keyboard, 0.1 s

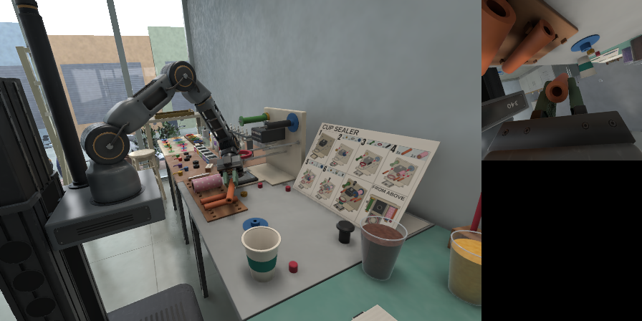R -61 350 788, 2 57 -82, 98 -17 -9, 23. Base. Camera 452, -2 32 95, 100 7 0

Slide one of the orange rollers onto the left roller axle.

> r4 w6 q4 x9
